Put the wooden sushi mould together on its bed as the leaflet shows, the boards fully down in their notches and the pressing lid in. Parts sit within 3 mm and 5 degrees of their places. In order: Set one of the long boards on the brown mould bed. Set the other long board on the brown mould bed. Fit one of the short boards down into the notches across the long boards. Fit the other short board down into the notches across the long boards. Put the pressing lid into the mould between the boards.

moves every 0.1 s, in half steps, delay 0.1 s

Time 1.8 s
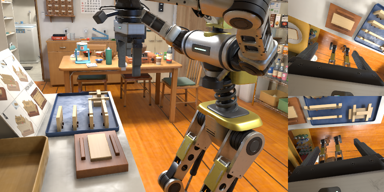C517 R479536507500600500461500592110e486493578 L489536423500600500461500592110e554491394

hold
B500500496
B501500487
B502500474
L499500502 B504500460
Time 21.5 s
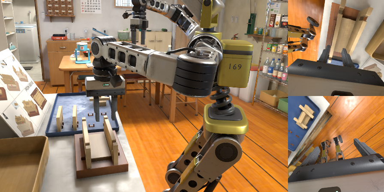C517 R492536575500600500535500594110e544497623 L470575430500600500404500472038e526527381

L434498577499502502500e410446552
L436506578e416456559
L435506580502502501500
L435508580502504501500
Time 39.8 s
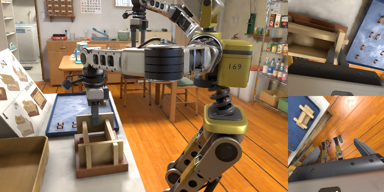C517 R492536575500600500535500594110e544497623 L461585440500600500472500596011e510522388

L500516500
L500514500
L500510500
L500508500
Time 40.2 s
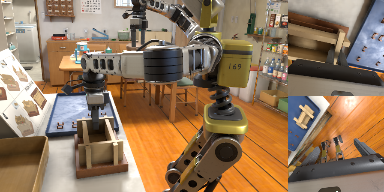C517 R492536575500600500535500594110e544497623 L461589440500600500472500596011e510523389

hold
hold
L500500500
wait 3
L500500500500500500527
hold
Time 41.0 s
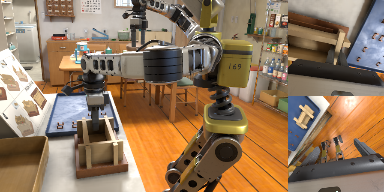C517 R492536575500600500535500594110e544497623 L461589440500600500472500596011e510523389

hold
hold
L500492500
L500472500
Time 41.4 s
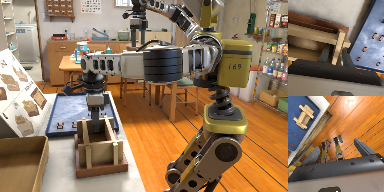C517 R492536575500600500535500594110e544497623 L461589440500600500472500596038e510523389

L499452506
L498438519500498500500
L494440539500490500500
L491460565500476500500
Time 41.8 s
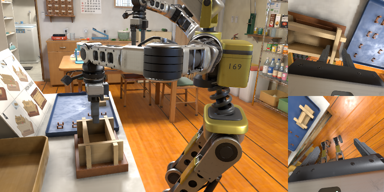C517 R492536575500600500535500594110e544497623 L460579442500600500471500596038e509521389

L488480581500466500500
L486492584500462500500e444470553
L488498585501462498500
L489500583500462500500
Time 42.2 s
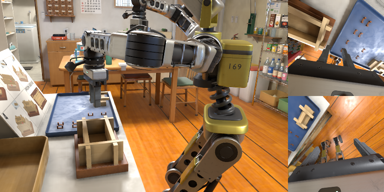C517 R492536575500600500535500594110e544497623 L458574458500600500450500587038e498516399

L489502583502462501500
L489502583502464501500
L488502585502464501500
L488502585500462500500
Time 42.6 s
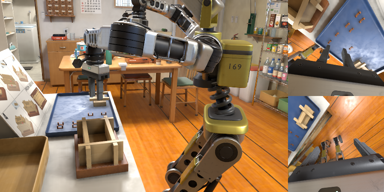C517 R492536575500600500535500594110e544497623 L455574477500600500428500569038e487512413

L489502583500462500500e468486576
L487500582502462501500
L487500582502462501500
L489502583502464501500
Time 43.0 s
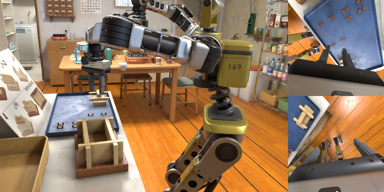C517 R492536575500600500535500594110e544497623 L452574496500600500411501545038e479510430

L489502583500464500500
L489502583500462500500
L489500583502462501500
L489500583501464503500
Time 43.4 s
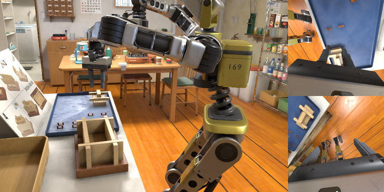C517 R492536575500600500535500594110e544497623 L450574514501600500402501518038e476510448

L490502582499464502500
L489502577500466500500
L489500568502470501500
L490502557502476501500
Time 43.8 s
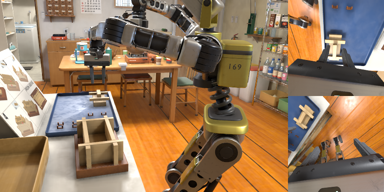C517 R492536575500600500535500594110e544497623 L447575532501600499401501490038e476513467

L493502541502484501500
L497500521
hold
hold
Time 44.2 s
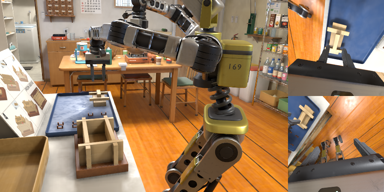C517 R492536575500600500535500594110e544497623 L446575541500600500403500477038e479515477

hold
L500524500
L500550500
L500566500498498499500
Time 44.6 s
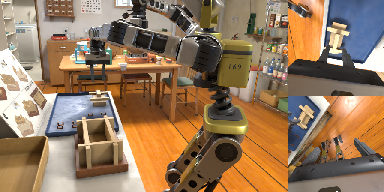C517 R492536575500600500535500594110e544497623 L446577541500600500403500478038e479516477

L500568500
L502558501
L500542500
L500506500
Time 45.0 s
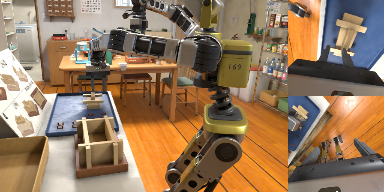C517 R492536575500600500535500594110e544497623 L446588541500600499403500477038e478521478

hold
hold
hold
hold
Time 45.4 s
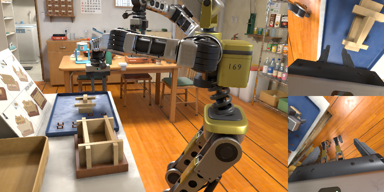C517 R492536575500600500535500594110e544497623 L446589541500600500403500477038e478522478

L498484495
L493472488
L483474472
L473484454
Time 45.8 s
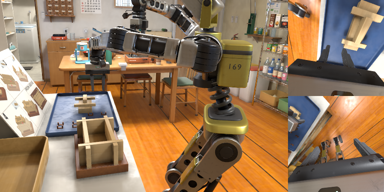C517 R492536575500600500535500594110e544497623 L445585540500600500403500477038e478520477

L468494442500502500500
L466498441
L466504441
L469512445
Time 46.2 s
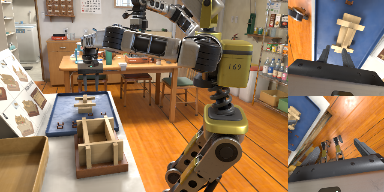C517 R492536575500600500535500594110e544497623 L438583529500600500403500478038e475519468

L480530464500502500500
L492544485
L499542497
L500528500
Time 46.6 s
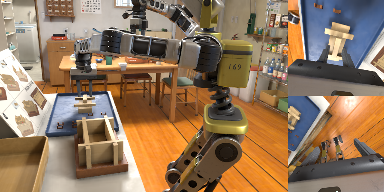C517 R492536575500600500535500594110e544497623 L434589520500600500402500479038e474522462

L500516500
hold
hold
hold
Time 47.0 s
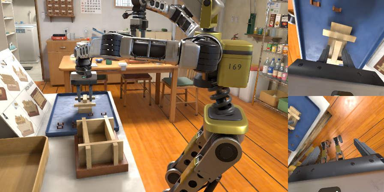C517 R492536575500600500535500594110e544497623 L434594520500600500402500478038e474524462

L500498500500500500462
hold
L500500500
hold
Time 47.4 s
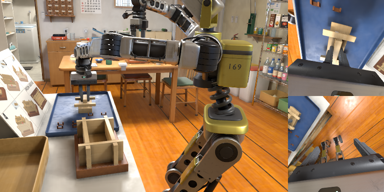C517 R492536575500600500535500594110e544497623 L434593520500600500402500479017e474524462

L500490500
L500470500
L501448498
L503430493
L507422477
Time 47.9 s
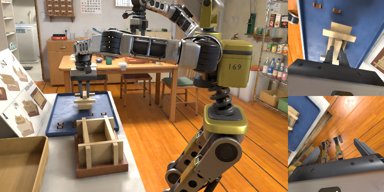C517 R492536575500600500535500594110e544497623 L434587520500600500402500478017e474521462

L515424451
L524440427500498500500
L529458412
L531476404498498499500e521472401
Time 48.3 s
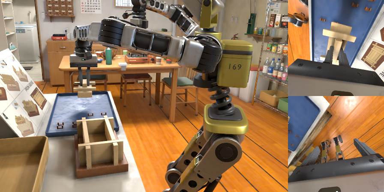C517 R492536575500600500535500594110e544497623 L437572510499600500402499478017e475511449

L533488400
L533494398499498497500
L532498398
L532502398501496498500
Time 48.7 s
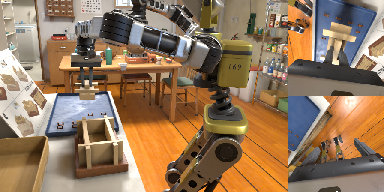C517 R492536575500600500535500594110e544497623 L444568489500600500403499477017e481508427

L533502398
L533500398498498499500
L532500398
L532500398498498499500
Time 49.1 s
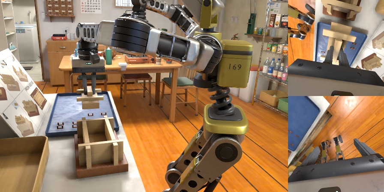C517 R492536575500600500535500594110e544497623 L452568466500600500403500475017e492511406

L533500398e571522432
L533500400500498500500e574526438
L533500400
L531502404498498499500
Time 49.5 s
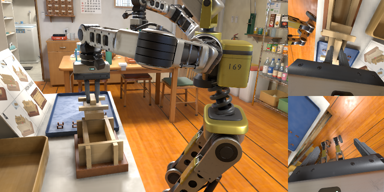C517 R492536575500600500535500594110e544497623 L459568444500600500404500473017e508516391

L527504416
L522506431498498499500
L517508446
L510508465
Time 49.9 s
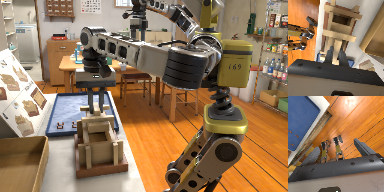C517 R492536575500600500535500594110e544497623 L465569425500600500404500472017e522525383

hold
hold
hold
hold
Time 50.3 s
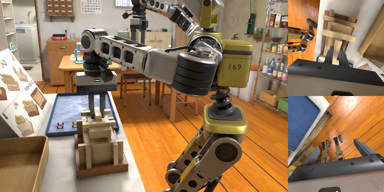C517 R492536575500600500535500594110e544497623 L467570421500600500404500472017e526527381

L500500500
L500504500
L501508498
L501510498
L500510500
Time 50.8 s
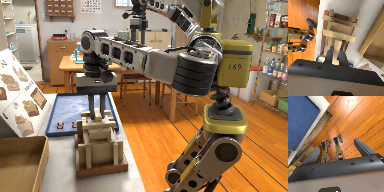C517 R492536575500600500535500594110e544497623 L467571421500600500404500472017e526527381

L500510500
L500512500
L500512500
L500510500
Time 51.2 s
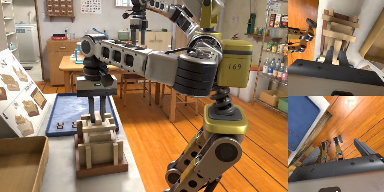C517 R492536575500600500535500594110e544497623 L467574421500600500404500472017e526527381

L500510500
L500510500
L500510500
L500508500
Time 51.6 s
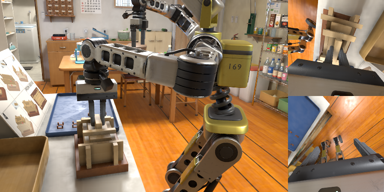C517 R492536575500600500535500594110e544497623 L467576421500600500404500472017e527527381

L500508500
L500508500
hold
hold
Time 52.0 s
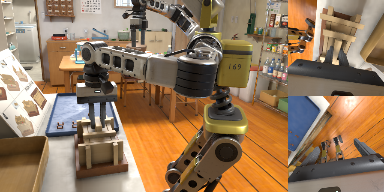C517 R492536575500600500535500594110e544497623 L467578421500600500404500472017e527528381

L500502500500500500521
hold
hold
hold
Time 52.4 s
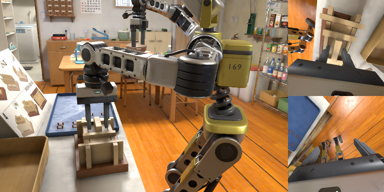C517 R492536575500600500535500594110e544497623 L467578421500600500404500472038e527528381

L500494500
L500478500
L500460500
L500444500
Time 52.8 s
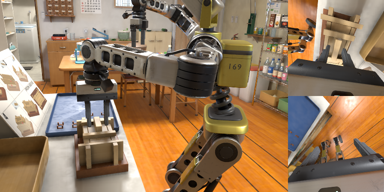C517 R492536575500600500535500594110e544497623 L467575421500600500404500472038e527528381

L500434500
L502430501
L500432500
L500444500
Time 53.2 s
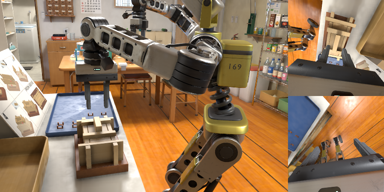C517 R492536575500600500535500594110e544497623 L467561421500600500404500472038e525526382

L500460500
L500482500
L499496502
L500500500
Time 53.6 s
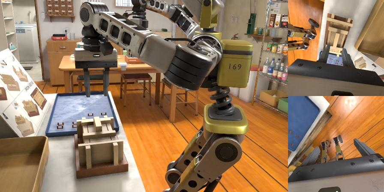C517 R492536575500600500535500594110e544497623 L467553421500600500404500472038e523523383

hold
hold
hold
hold
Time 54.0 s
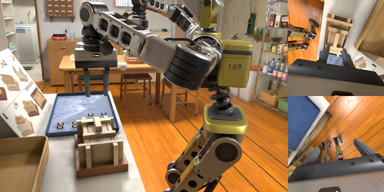C517 R492536575500600500535500594110e544497623 L467553421500600500404500472038e523523383

hold
hold
hold
